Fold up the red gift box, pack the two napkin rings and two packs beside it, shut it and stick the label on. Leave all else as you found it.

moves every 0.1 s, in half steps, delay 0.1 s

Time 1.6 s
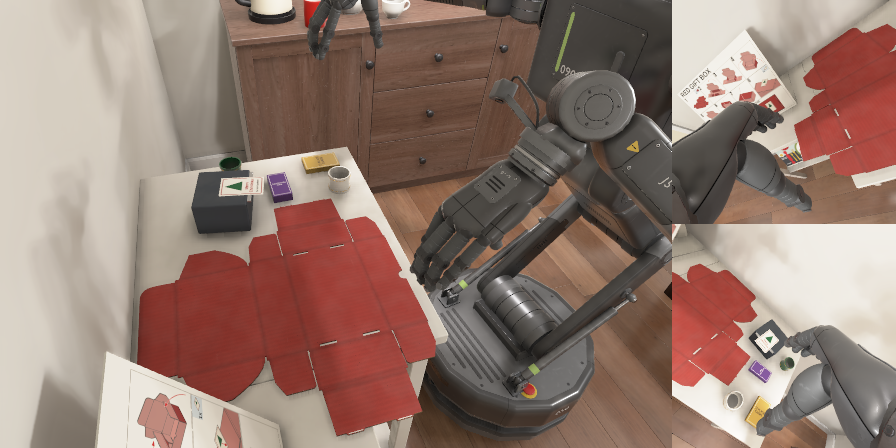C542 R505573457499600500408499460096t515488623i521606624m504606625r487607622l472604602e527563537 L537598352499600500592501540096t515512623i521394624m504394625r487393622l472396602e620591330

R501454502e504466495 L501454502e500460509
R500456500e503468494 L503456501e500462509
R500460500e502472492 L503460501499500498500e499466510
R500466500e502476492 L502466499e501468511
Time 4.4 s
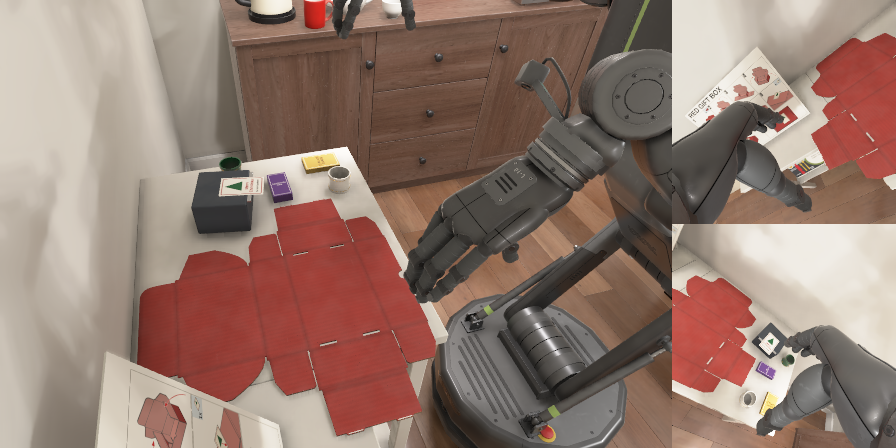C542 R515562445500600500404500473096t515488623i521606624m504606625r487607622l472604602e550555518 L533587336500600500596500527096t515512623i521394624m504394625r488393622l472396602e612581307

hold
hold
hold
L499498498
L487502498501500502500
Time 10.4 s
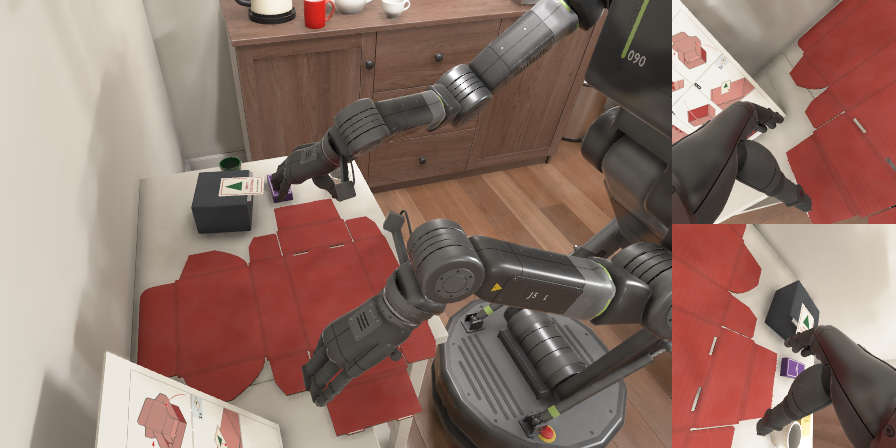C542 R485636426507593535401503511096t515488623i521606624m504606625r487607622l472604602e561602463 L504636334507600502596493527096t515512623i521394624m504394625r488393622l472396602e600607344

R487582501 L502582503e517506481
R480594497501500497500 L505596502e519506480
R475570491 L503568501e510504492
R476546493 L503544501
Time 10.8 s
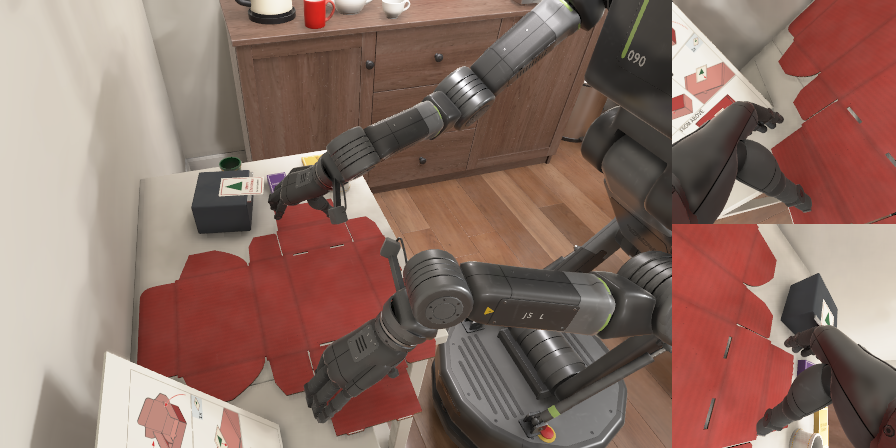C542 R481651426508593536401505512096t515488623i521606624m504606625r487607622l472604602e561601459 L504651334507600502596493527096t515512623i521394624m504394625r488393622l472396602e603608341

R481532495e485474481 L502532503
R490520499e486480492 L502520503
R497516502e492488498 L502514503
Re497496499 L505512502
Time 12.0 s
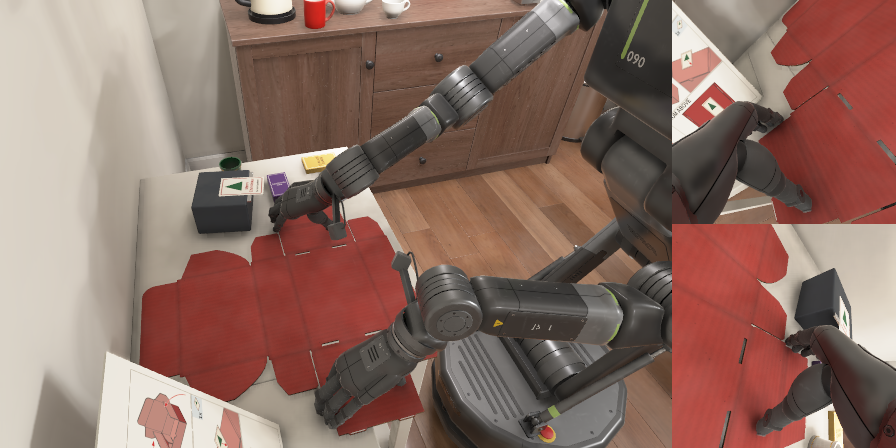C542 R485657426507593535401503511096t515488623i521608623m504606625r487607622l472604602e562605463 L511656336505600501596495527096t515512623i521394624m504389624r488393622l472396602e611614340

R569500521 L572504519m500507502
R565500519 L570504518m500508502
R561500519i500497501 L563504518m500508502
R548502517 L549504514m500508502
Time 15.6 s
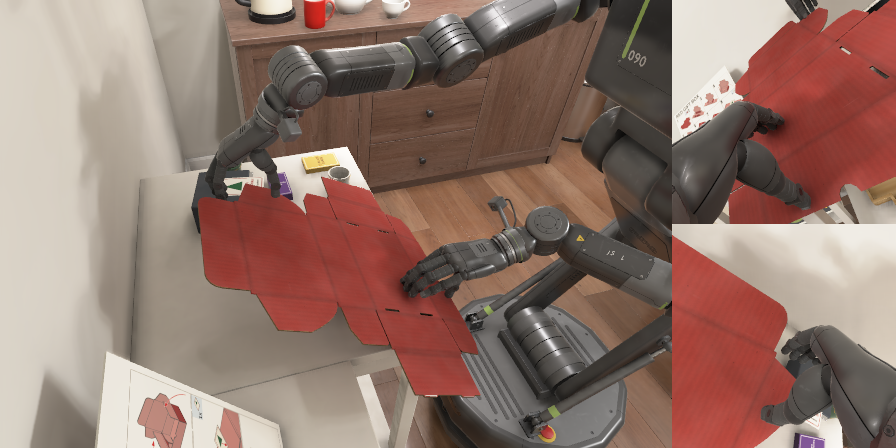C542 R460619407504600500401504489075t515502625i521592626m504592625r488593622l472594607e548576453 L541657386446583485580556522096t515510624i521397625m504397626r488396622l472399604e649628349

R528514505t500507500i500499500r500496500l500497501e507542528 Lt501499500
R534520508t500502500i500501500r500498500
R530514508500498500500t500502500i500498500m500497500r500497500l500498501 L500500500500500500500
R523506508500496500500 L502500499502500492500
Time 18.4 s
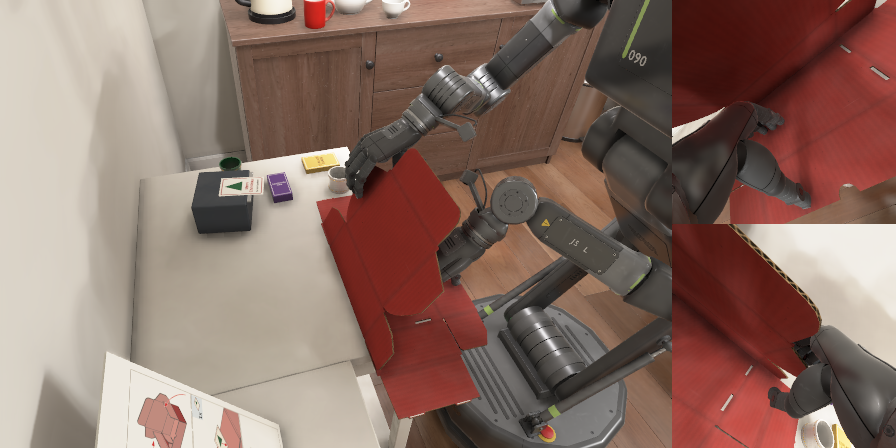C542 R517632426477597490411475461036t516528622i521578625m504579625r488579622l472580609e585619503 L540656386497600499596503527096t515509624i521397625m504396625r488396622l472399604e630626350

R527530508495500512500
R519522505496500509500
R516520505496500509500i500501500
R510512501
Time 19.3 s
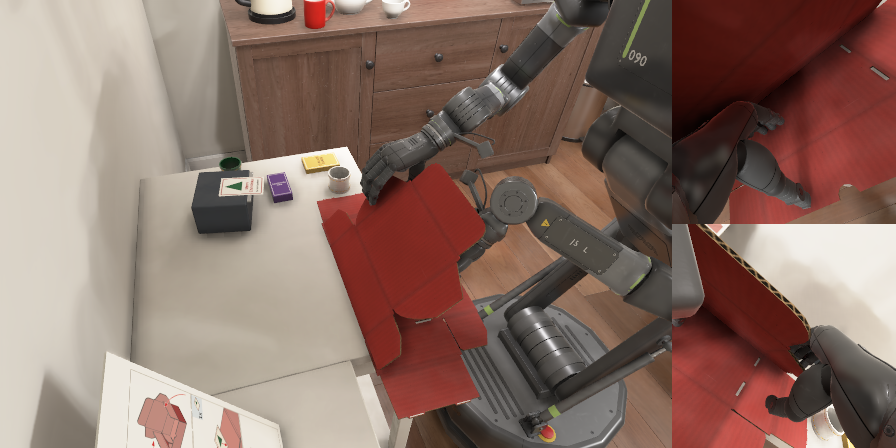C542 R523638427467593486415464462051t515515624i521582625m504579625r488580622l472581609e599623509 L540656386497600499596503527096t515509624i521397625m504396625r488396622l472399604e630626350

Ri500494500 Lm500510502
hold
Ri500494500
Ri500494500
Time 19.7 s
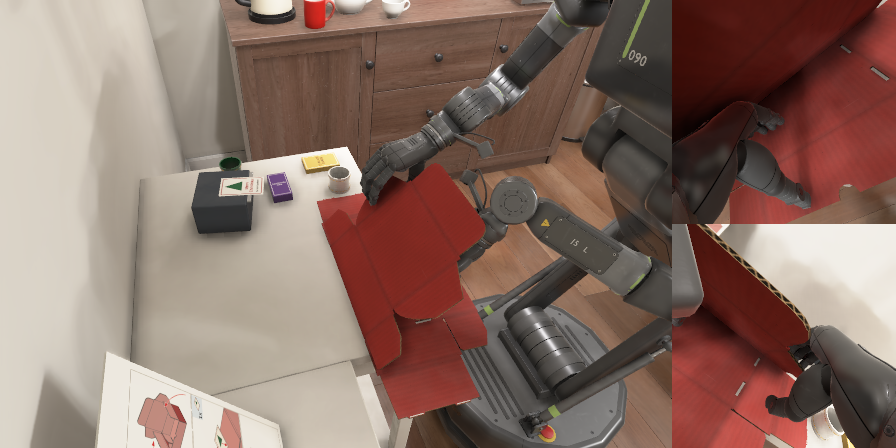C542 R523639427467593486415464462050t515515624i521580625m504579625r488580622l472581609e599623509 L540656386497600499596503527096t515509624i521397625m504396625r488396622l472399604e630626350

Ri500494500
Ri500494500
Ri500494500
Ri500493499 Lm501511502
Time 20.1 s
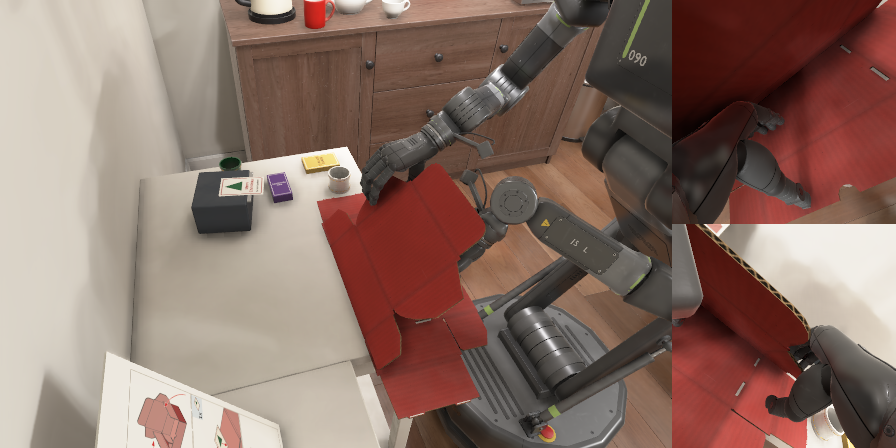C542 R523638427467593486415464462050t515515624i521580626m504579625r488580622l472581609e599623509 L540656386497600499596503527096t515509624i521397625m504396625r488396622l472399604e630626350

hold
hold
hold
Lm500511501
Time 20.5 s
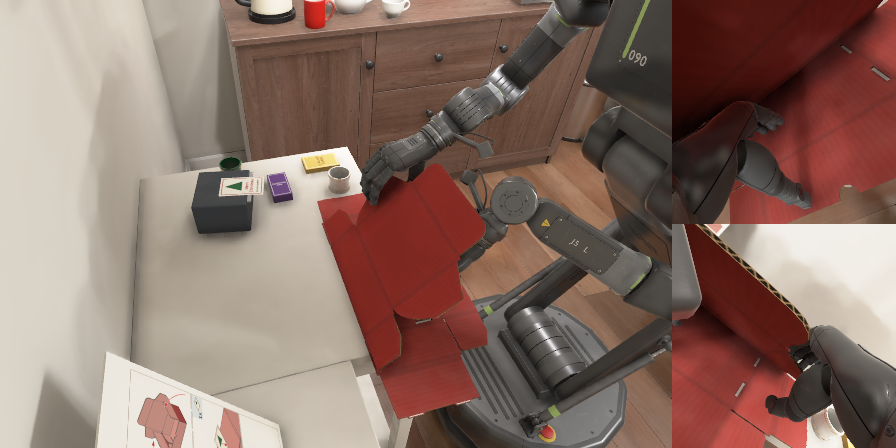C542 R523638427467593486415464462049t515515624i521579625m504579625r488580622l472581609e599623509 L540656386497600499596503527096t515509624i521397625m504397625r488396622l472399604e630626350

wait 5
Lm500509502
hold
Lt499500500m500508502
hold
Lt499500500
Lt501500500m500507501
Ri500495500 Lt501500500
hold
Lm500506502
R496500497501500497500t500499500i500496500l500501500
R485490494504500491500
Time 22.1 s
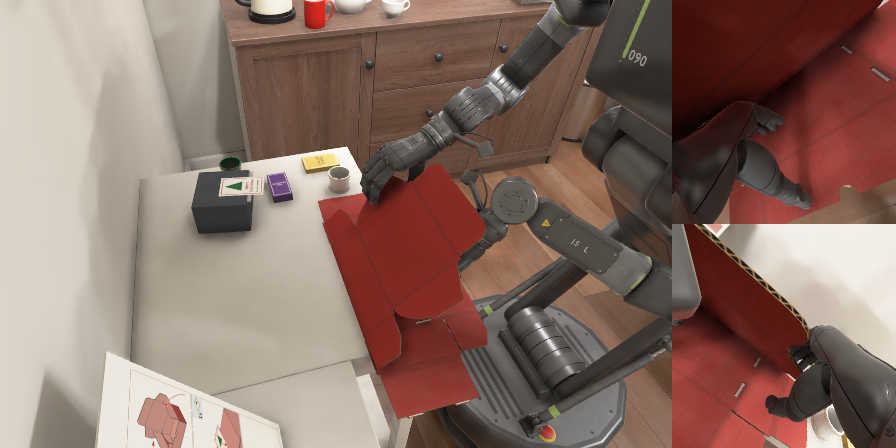C542 R523638427467593486415464462049t515515624i521578625m504579625r488580622l472581609e599623509 L540656386497600499596503527096t515509624i521397625m504398625r488396622l472399604e630626350

R470476492506500485500t500498500i499498500m500501500r500501500l500502500
R458466487508500482500 Lm500506501
R453462485508500482500i500502500m500502500r500502500
R446458482509502479500t500498500i500504500m500502500r500502500l500501500 Lm500505501
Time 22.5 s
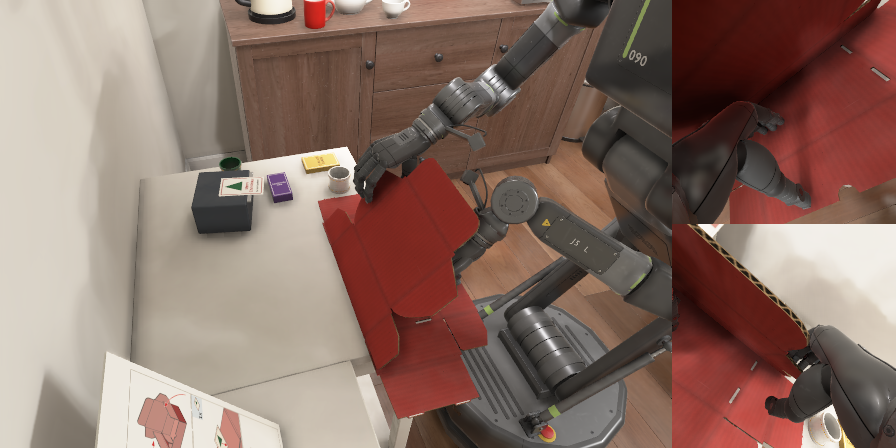C542 R519635426475596489412472462050t515513624i520576626m504580625r488580622l472583609e591621505 L540656386497600499596503527096t515509624i521397625m504398626r488396622l472399604e630626350

R438456480511504478500
R433458478509504479500t501498500i500505500m500502500r500502500l500502500 Lm500504501
R429462475508506482500m500502500r500502500
R426466475506506485500t500498500m500502500r500502500l501502500
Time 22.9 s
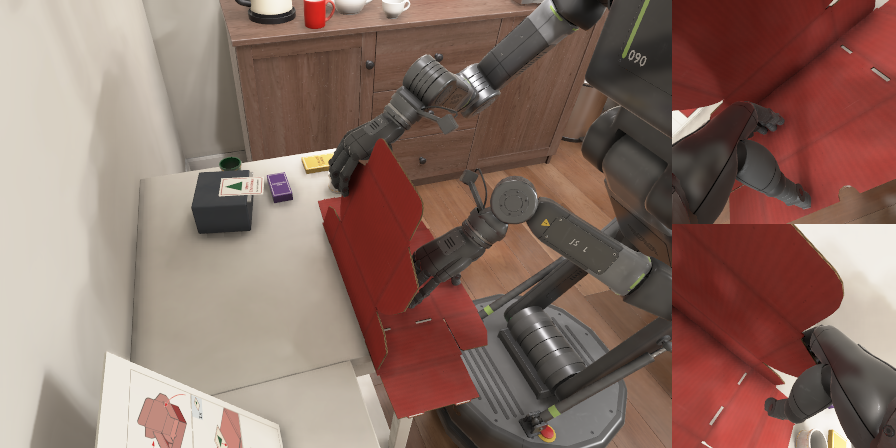C542 R508627423488599495408487462055t515512624i520581626m504582625r488582622l472585609e575615494 L540656386497600499596503527096t515509624i521397625m504399625r488396622l472399604e630626350

R425466476504506491500t500498500i501501500m500502500r500502500 Lm500503501
R423462477503506494500
R425454476503506496500i500501500l500501500
R426440477501506497500 Lm499502501
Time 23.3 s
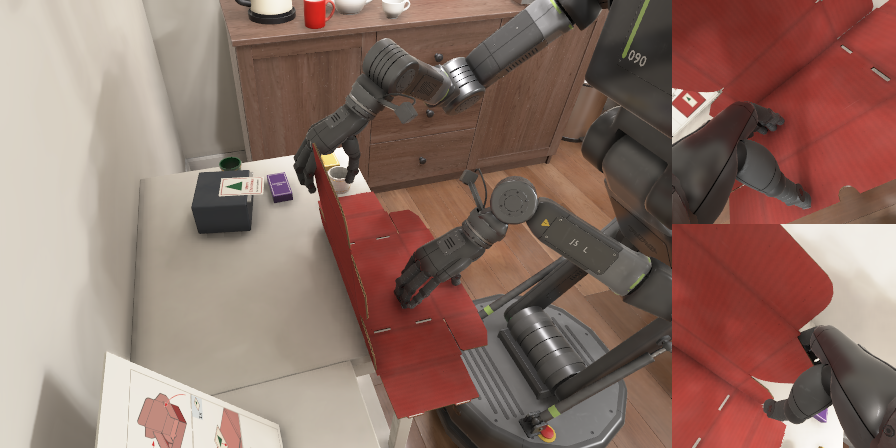C542 R492619418498600499406497466060t515510624i521584626m504584625r488585622l473587609e560604480 L540656386497600499596503527096t515509624i521397625m504398625r488396622l472399604e630626350

R431434479e447430466
R455452486500504500500e463446484
R484480495 Lm500501502
hold
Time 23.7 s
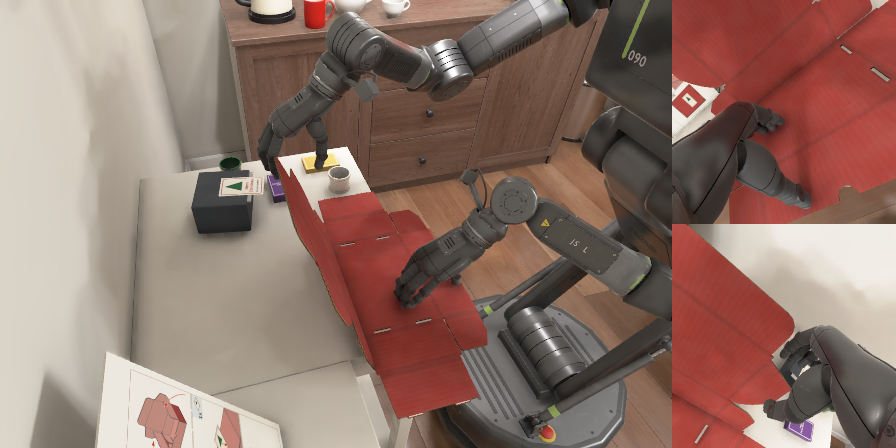C542 R481609414499600500405499468060t515509624i521584626m504584625r488585622l473588609e553594475 L540656386497600499596503527096t515509624i521397625m504398625r488396622l472399604e630626350

hold
Lm500500501
hold
R499500498
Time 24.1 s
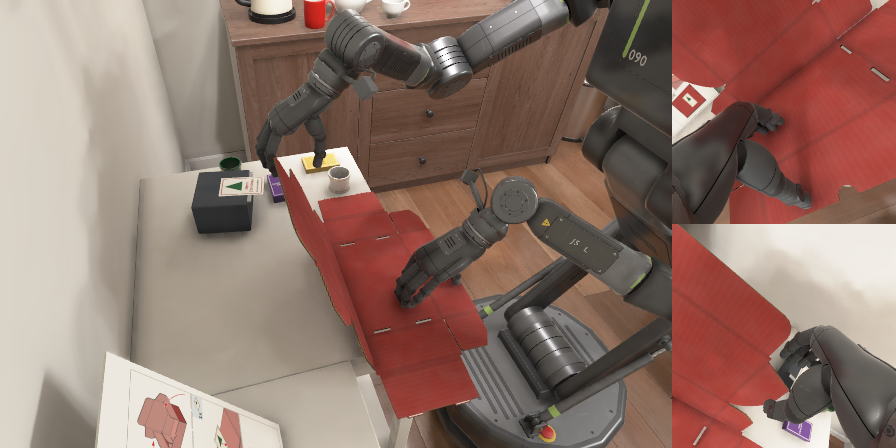C542 R481609414498600499405498469060t515509624i521584626m504584625r488585622l473588609e553594475 L540656386497600499596503527096t515509624i521397625m504398626r488396622l472399604e630625350

R498502497
R498502497 Lm500500501
hold
Lm500499501
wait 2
R529498507498500505500t500502500r500498500l500498500 L505498497502504495500m500498501l500498499
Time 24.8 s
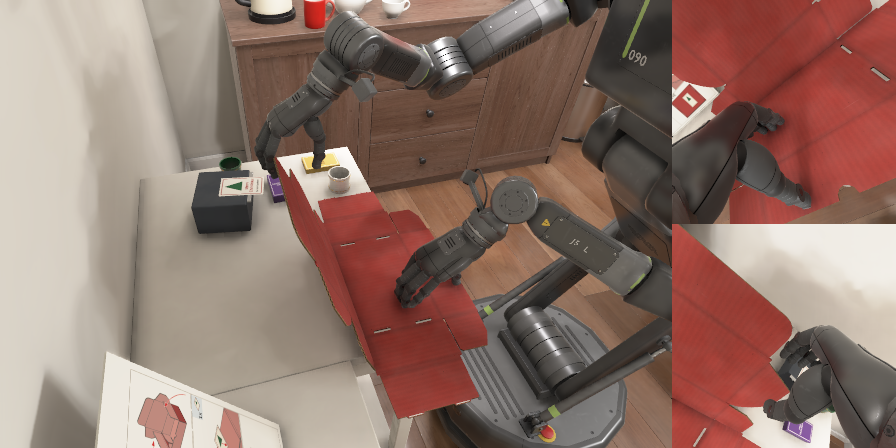C542 R481610414498600499405498469060t515509624i521584626m504584625r488585622l473588609e553594475 L540656386497600499596503527096t515509624i521397625m504398626r488396622l472399604e630625350

R561498514498500508500t500508500i500496500m500498500r500497500l500496500 L507484496501512493500
R581500521497500511500t500501500i501500500m500499500r500497500 L500482496498522497500m500499500
R582496523495500512500t500511499i500494500m500496500r500496500l500497500 L494484497496532500500m500501499
R583496522495500512500t500501500i500498500m500498500r500498500l500499500 L489492497495538503500
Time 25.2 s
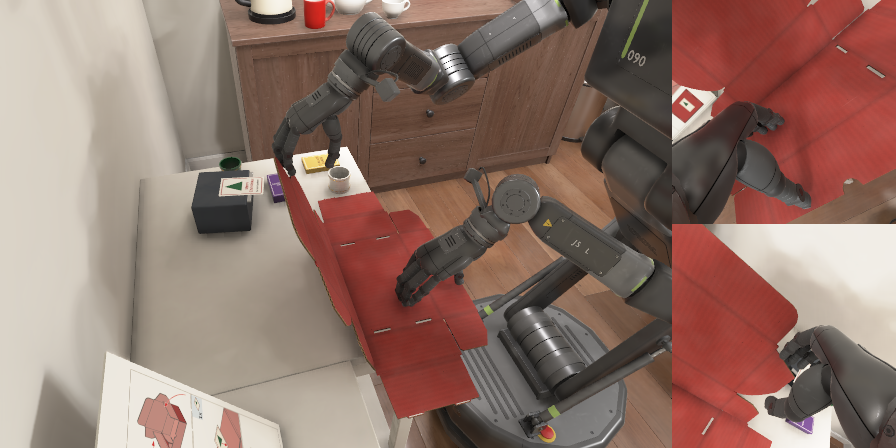C542 R491610417492600498405492469055t515514624i521583626m504583625r488582622l473583609e559602483 L540654385499600498599501517096t515509624i521397625m504396626r488396622l472398603e629624346

R582496520497500511500t500503500i500498500r500496500l500497500 L486496496495542503500t500499500i500501500m500501499r500501500l500501500
R580498520497502511500t501512498i500492499m500495499 L485498494495542503500
R581498521497502511500t500501500i500496500m500495500r500496500l500497500 L485498494494542506500m500501500r500501500
R581500521497500511500m500495500l500497500 L485498494494540506500l500502501
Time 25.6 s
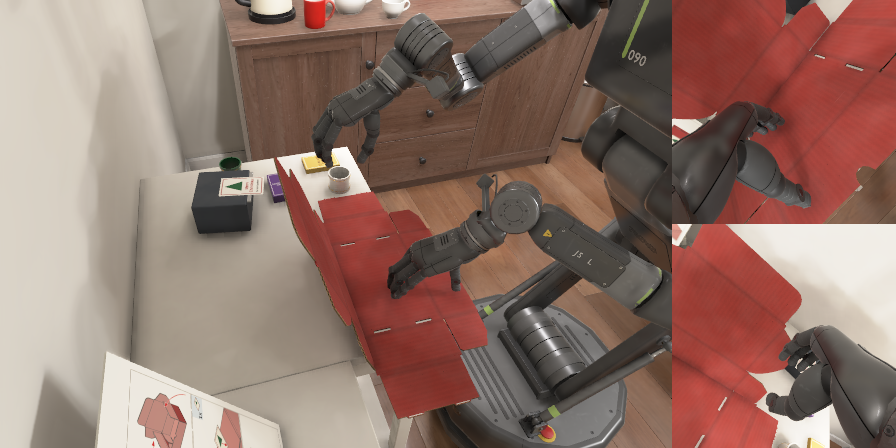C542 R507609421484599495406483470039t516523623i521575625m504579625r488578622l473580609e567610491 L537654384496600495599503489095t515508624i521398625m504398625r488397622l472399604e627620338

R579502518497500511500t499500500i500498500m500499500r500498500l500497500 L486498496493540504500i500501500r500501500
R572518510498500513500t500498500i500499500m500498500e546526536 L486498496493540504500
R564534501496500514500t500499500i500499500r500499500e552528535 L486498496493542504500t500499500m500501500r500501500l500501501
R559550495496500514500r500499500e560532533 L484498495496542505500
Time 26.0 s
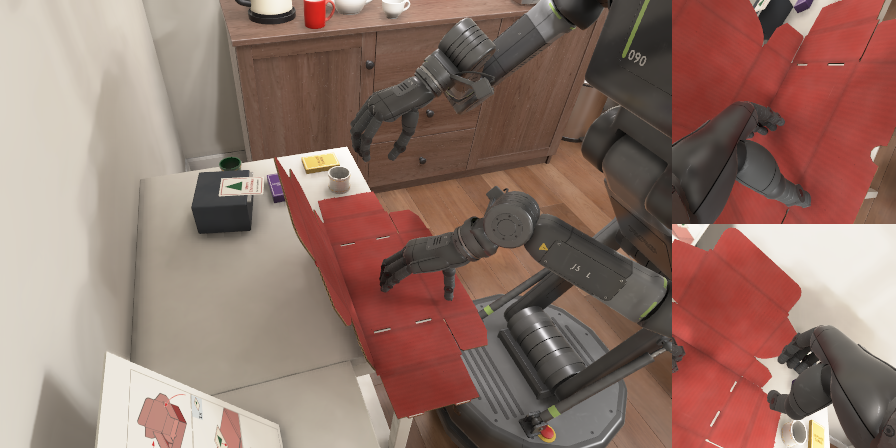C542 R520610423477597493408475471039t515521624i521574625m504576625r488576622l473577609e574614496 L535654383492599492594505465094t515508624i521399625m504398625r488398622l472401605e624616333

R554558490494500515500t500500501i500499500m500499500r500499500l500499500e567532529 L485498494495542503500m500501500r500501500l500499500
R553562489495500516500t500504500i500497500r500499500e568530528 L485498494495540503500
R553562489495500516500t500501500i500499500m500499500r500499500l500499500e570526527 L485498494493540504500t500499500i500501500m500501500r500501500
R555564488495500516500t500505499i500497499m500499500r500499500l500499500e571522525 L485498494494542506500
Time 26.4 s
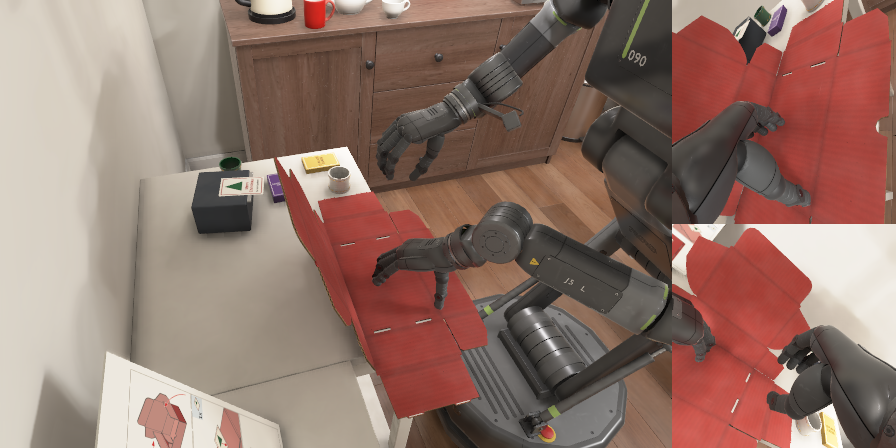C542 R531623422465593489411464472037t515521624i521572625m504574625r488574622l472576609e590621504 L531653382486599491578505437093t515507624i521399625m504399625r488399622l472400605e618609326

R553562489494500515500t500499500i500501500m500498500r500499500l500498500 L485498494494542506500i500501500m500501500r500501500
R553562489494500515500t500499500i500501500r500499500l500499500 L486498496495542503500
R553562489495500516500t500499500i500500501r500498500l500499500 L484498495495540503500t499499500i500501500m500501500r500501500l500501500
R553564489495500516500t500504500i500498500r500499500 L484498495493542504500
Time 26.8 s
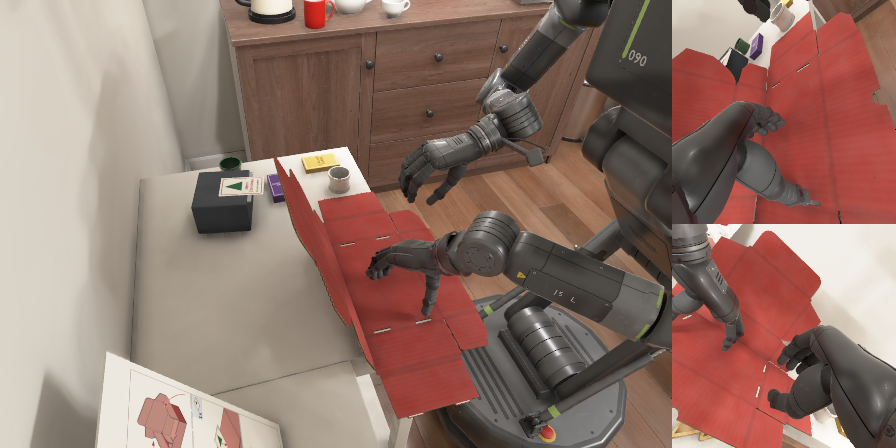C542 R542635419456589486416454474036t515522624i521572625m504572625r488573622l472575609e604625507 L528653381481598491556504417091t516506624i521401625m504400625r488400621l472400605e613603323

R551562490495500516500t500501500i500499500r500499500l500499500e556508510 L484500495493540504500m500501500r500501500
R544560489496500514500t500503499i500497499m500499500e543504508 L478502494493538504500
R534558490497500511500t500499500i500501500 L473506492495534503500
R515554494i500501500 L470512492497522502500
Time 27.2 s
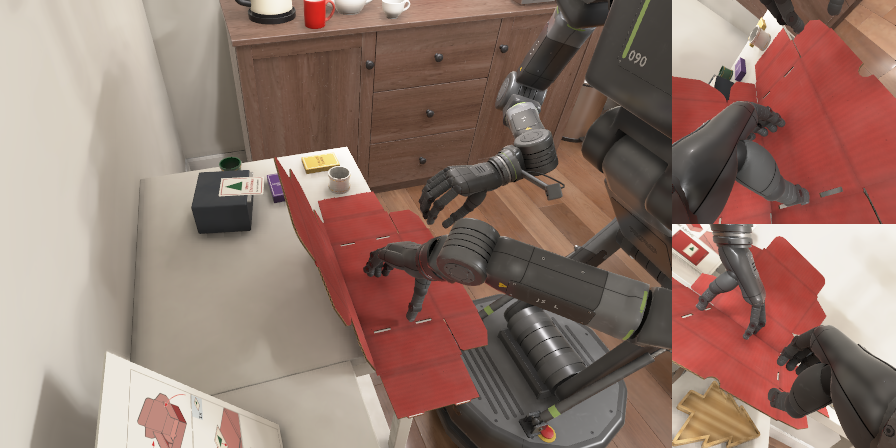C542 R550646417447584484420445475032t515524624i521570625m504572625r488572622l472574609e612626509 L524654380477597492535501406089t515505624i521401625m504401625r488401621l473404607e609601324

R501550497t500498501 L473520492498512501500
R493548499 L484524495
R491546500 L493522499
R493530499 L501522497
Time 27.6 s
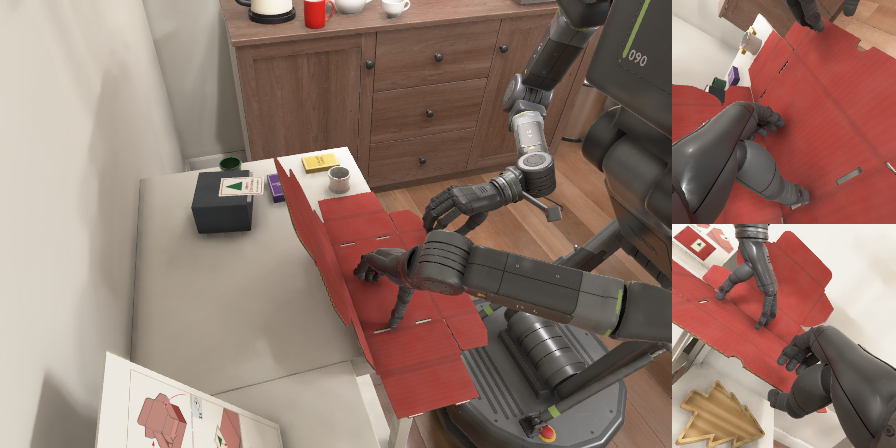C542 R551656416445582483422443475034t515522624i521571625m504571625r488572622l472574609e615626508 L519656379475597494525501403089t515505624i521401625m504401625r488401621l473404607e604600327

R496512500 L501522497
hold
Lt501499501i501501501
Lt502499501
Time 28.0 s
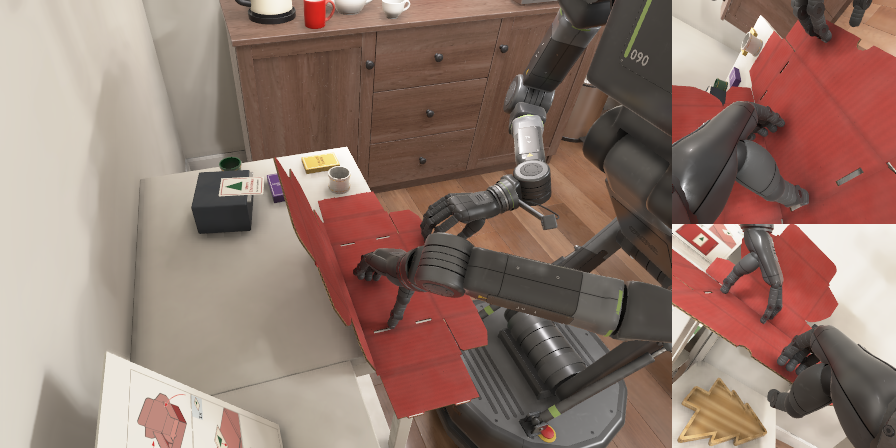C542 R551660416445582483422443475034t515522624i521571625m504571625r488572622l472574609e615626507 L519656379474596495524502403089t514506624i520401625m504401625r488401621l473404607e604600328

hold
R496500500
R493498499 Li501499500
Lt501495501i500501500m500502500
Lt501490502i500504501m500503501
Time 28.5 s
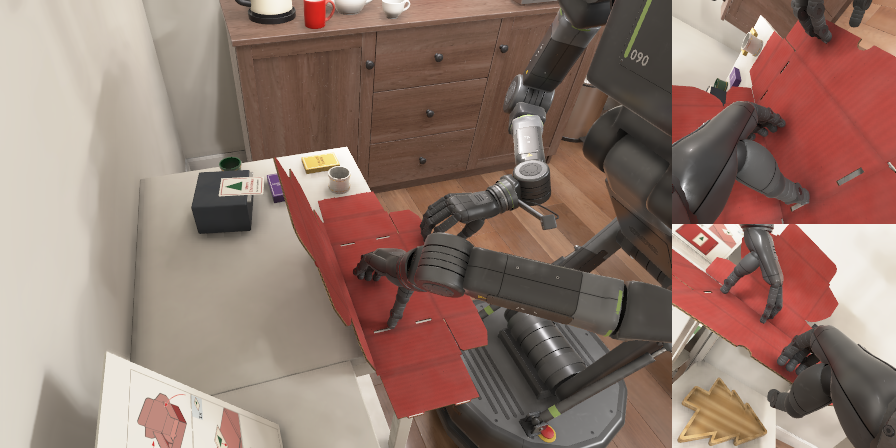C542 R551660416445582483422443475034t515522624i521571625m504571625r488572622l472574609e615626507 L519656379474596495524502403089t515505625i521402626m504401625r488401621l473404607e604600328

Lt501487502i500506501m500504500
Lt501488502i500505501m500502500
hold
R490502499 Lt501491501
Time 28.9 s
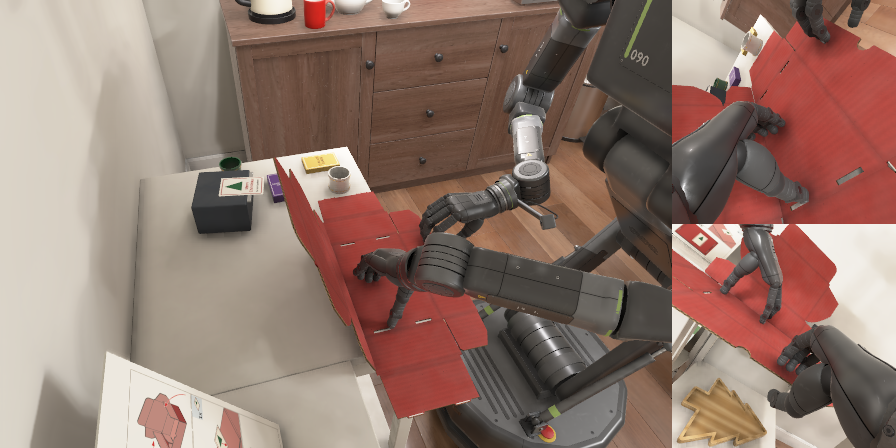C542 R551660416445582483422443475034t515522624i521571625m504571625r488572622l472574609e615626507 L519656379474597495525502403086t514504625i521401626m504405625r488401621l473404607e604600328

R476504495 Lt501492501i500505501m500499500
R466504492 Lt501494501i500504501
R460502490e474502490 Lt502495501
R466492492500500496500e471500493 Lt502496500i501503500m500499500
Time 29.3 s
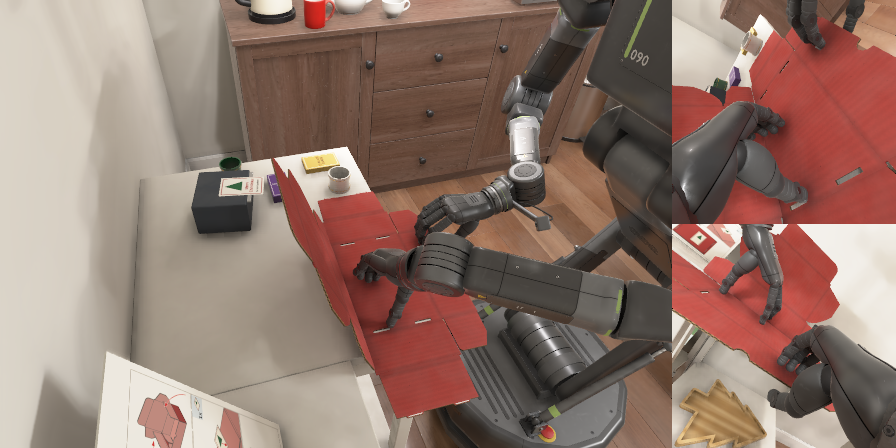C542 R547660415445582483422443475034t515522624i521571625m504571625r488572622l472574609e613627506 L519656379474596495524501403085t513503625i520401626m504404625r488401621l473404607e604600328

R476472495503500489500m500501501 Lt502497500
R484456495505500484500
R482450496507500480500 Lt502497501m500499500
R476450495506500478500 Lt502498501
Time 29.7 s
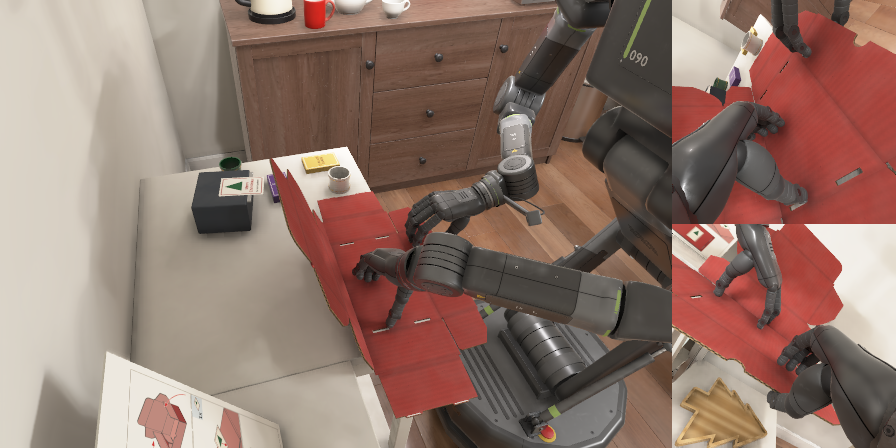C542 R543656414450585485418448474037t515520625i521571625m504572625r488572622l472574609e608627504 L519656379474596495525502403086t513504624i520401625m504404625r488401621l473404607e604600328

R473452492506500478500t500505499 Lt502499501i501502501m500499500
R465458490507500476500 Lt502499500
R459464488507500476500t500506499
R454472487507500476500t501507499e437488464 Lt502498500
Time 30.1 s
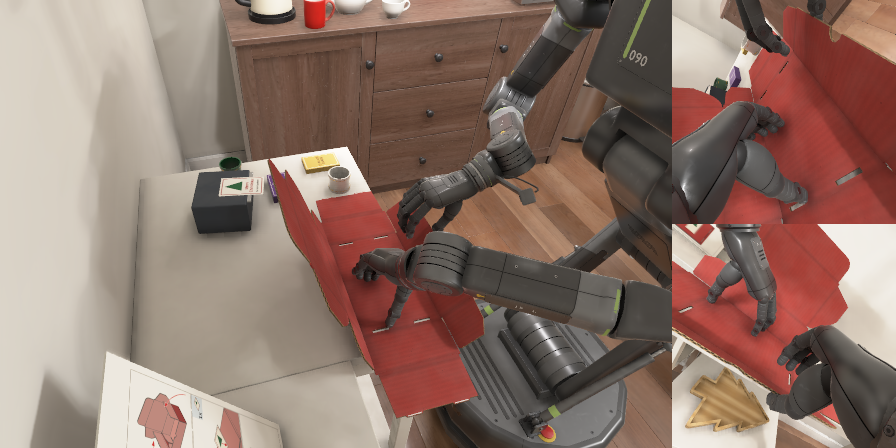C542 R538648413463592489412462472038t515519625i521571625m504572625r488572622l472574609e600626500 L519656379474596495525501403087t513503625i520401625m504403625r488401621l473404606e604600328

R451480486508500477500t501508499
R448486485508500477500t501509499 Lt502499501
R446494485507500476500t502510499 Lt502500500
R448502485508500477500
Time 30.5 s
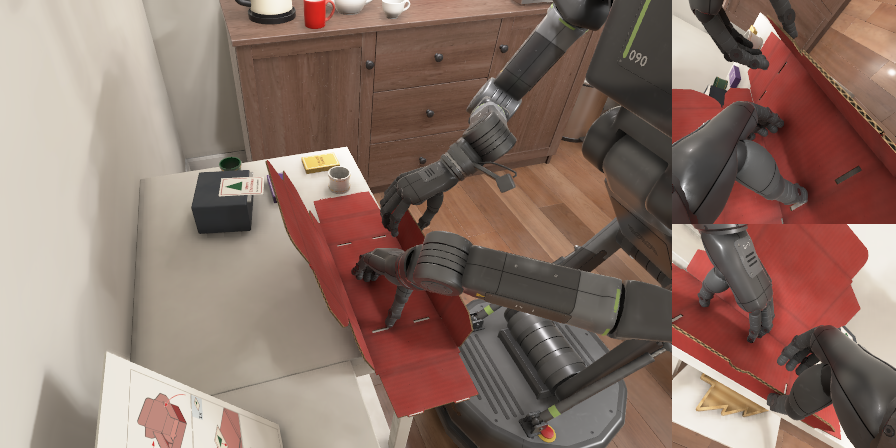C542 R530644411479597494407478471038t514518625i521571625m504572625r488572622l472574609e589624493 L518656379474596494525501403087t513503625i519400625m504403625r488401621l473404606e604600328

R451510486505500481500t502511499
R457514489504500486500t502511498
R466516492502502492500t503510498
R471516493502502495500t503510498 Lm500499500
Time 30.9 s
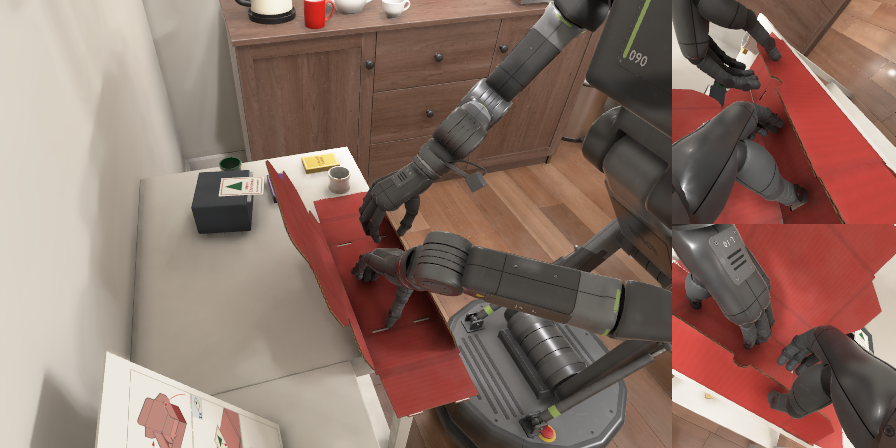C542 R522645409492600497405492469036t514521625i521571625m504572625r488572622l472574609e581621487 L518656379474596494525501403087t513504624i519401625m504403625r488401621l473404606e604600328

R476516495503502496500
R480512497
Lt502500500
Rt501507499
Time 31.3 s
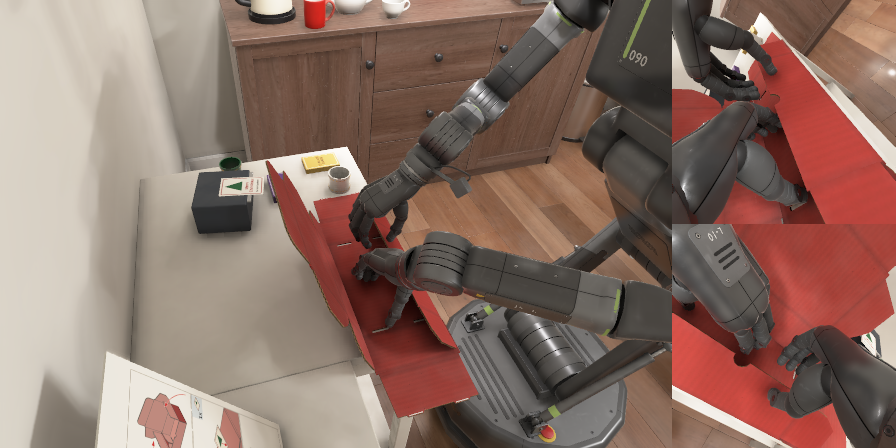C542 R518647407495600499405495470033t516524624i521571625m504572625r488572622l472574609e579620484 L518656379474596494525501403087t513503624i519400625m504402625r488401621l473404606e604600328

Rt501507499
hold
R496506500500500500500
Rt501506499
hold
Rt501506499
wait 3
Rt500506500
hold
R505500504499502503500t500504500m500499500r500496500l500495500
R518494508498502505500t500502500i500498501m500498500r500498500l500498500
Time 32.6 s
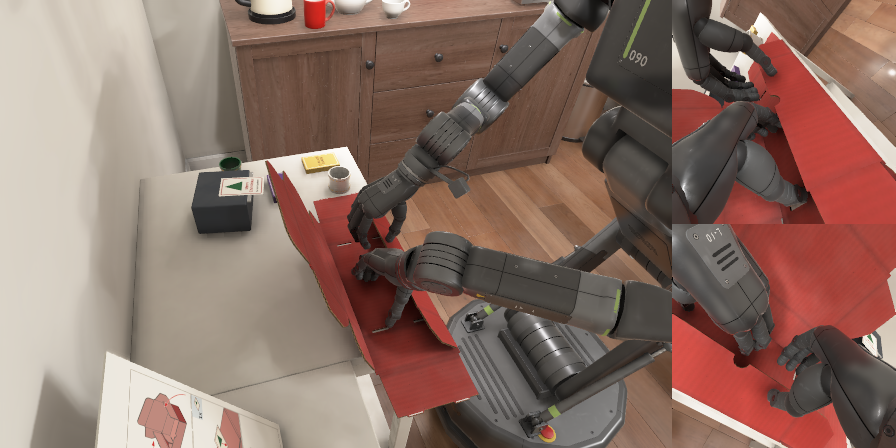C542 R518647407495600499405495469034t515523625i521571625m504572625r488572622l472574609e579619484 L518656379474596494525501403087t513503624i519400625m504402625r488401621l473404606e604600328

R535490513498502508500t500503499i500501500m500499500r500497500l500497500
R545490514497500511500t500507498i500498499m500499499r500497500l500497500
R547494515495500516500t500508498i500497499m500499499
R547498515495500519500e541514541
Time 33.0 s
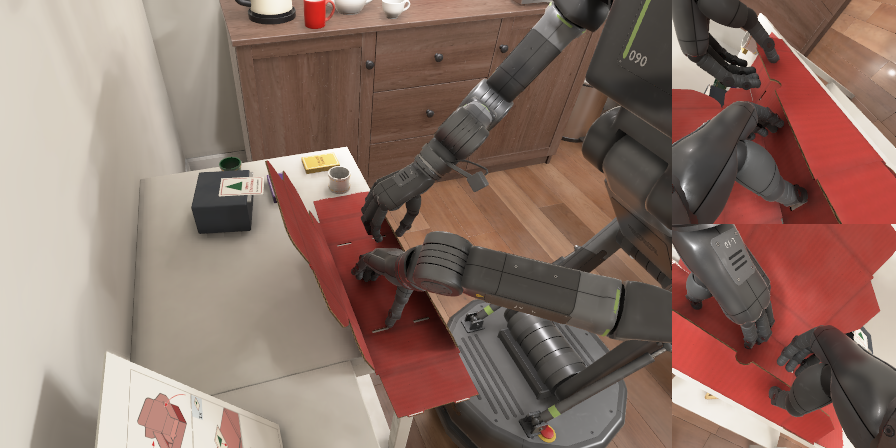C542 R525644409489599496405489470028t515527624i521570625m504570625r488567622l472569609e583621487 L518656379474596494525501403087t513504624i519400625m504402625r488401621l473404606e604600328

R549502514494502522500e544512542
R547506515492500523500t501503500i500499500m500499500r500499500l500499500
R538508511495500519500t501504500i500499500m500498500
R519506505t501505499i500498500m500498500r500502500l500502500
